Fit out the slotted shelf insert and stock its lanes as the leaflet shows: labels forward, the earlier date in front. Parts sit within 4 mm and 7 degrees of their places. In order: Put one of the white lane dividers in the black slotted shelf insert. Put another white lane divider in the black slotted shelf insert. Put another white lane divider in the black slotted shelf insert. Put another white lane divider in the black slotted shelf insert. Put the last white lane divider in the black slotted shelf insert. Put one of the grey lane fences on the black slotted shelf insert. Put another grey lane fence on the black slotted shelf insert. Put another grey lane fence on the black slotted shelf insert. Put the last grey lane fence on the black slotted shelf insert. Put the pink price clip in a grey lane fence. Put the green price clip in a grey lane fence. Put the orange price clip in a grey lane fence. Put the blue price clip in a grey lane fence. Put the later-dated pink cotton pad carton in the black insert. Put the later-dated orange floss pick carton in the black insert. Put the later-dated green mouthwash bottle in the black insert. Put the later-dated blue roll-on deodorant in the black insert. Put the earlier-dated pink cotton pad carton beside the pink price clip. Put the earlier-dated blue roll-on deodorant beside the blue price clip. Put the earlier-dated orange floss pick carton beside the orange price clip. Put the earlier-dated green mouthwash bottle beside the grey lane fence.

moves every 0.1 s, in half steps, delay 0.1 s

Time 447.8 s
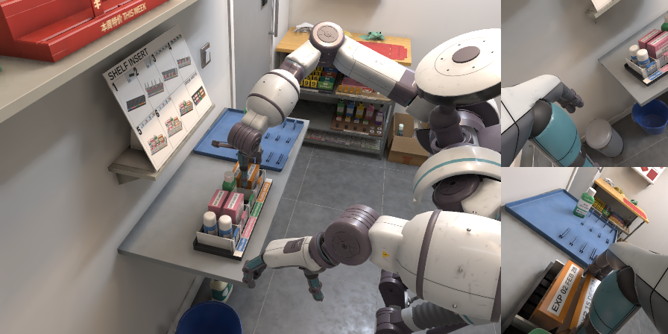C538 R500722523500600499528501596100t521498654i530618656m506618655e564620570 L521682375500600500594500467119t522514652i530370654m506370654e642607307

Rt500500501m500501500
Rt500500501i500501501m500501500
Rt500499500i500503500m500503500
Rt501500500i500502500
R500490500
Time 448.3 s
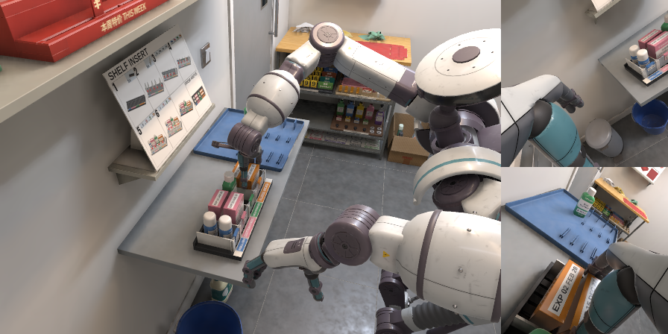C538 R500722523500600499528501596108t521494654i530623656m505620655e564621570 L521682375500600500594500467119t522514652i530370654m506370654e642607307

R500468500
R500448506500498500500t500502501i500498501
R502442515500492500500t500501500m500501500
R502454536500484500500t500500499i500501499m501500500e532466526
R502472561500474500500i500502498e543472544
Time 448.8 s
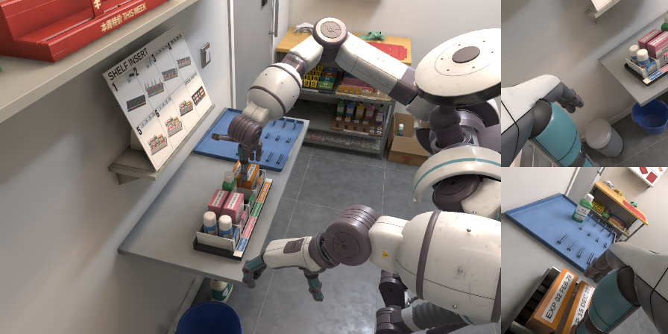C538 R500714524500600499526501597107t521494654i530621656m505622655e567616572 L521682375500600501594500467119t522514652i530370654m506370654e642607307

R503488578500468500500t500500499i500503498m500497500e551482559
R503492580500466500500t500502499i500504498e556488565
R503490578500464500500t500504500i500501498m500495500e558488564
R504490576500464500500t500504500i500498498m500496500e561490562
R504490576499464502500t500505500i500509498m500495500e564508572
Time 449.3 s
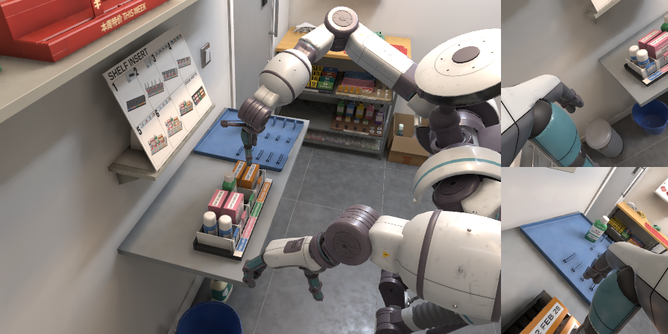C538 R500709542501600499499501600101t522497653i530619657m506619654e579612586 L521681375500600501594500467119t522514652i530370654m506370654e642607307

R505492579501466502500i500506499m500499500e567530581
R505490579501466502500t500508501i500499500m500497500e571530578
R505492581500466500500t500501500i500495500e573538576
R503490580499464502500t500503500i500498498m500495500e578540574
R507492581499464502500i500500497m500495500
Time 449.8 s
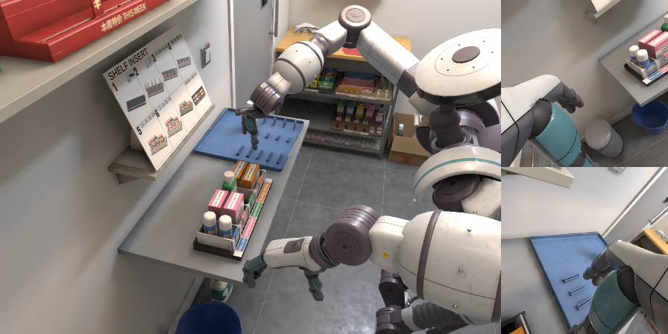C538 R501706562500600500468500595090t522505654i529616657m506614654e595617604 L521681375500600501594500467119t522514652i530370654m506370654e642607307

R505490581499464502500t500503500m500495500
R505490581499466502500t500503500i500497499m500495500
R504490583499466502500t500503500i500493500m500495500e580518545
R504490583499466502500t500503500i500490500m500495500e581524543
R502488584499464502500t500503500i500489500m500495500e578532540
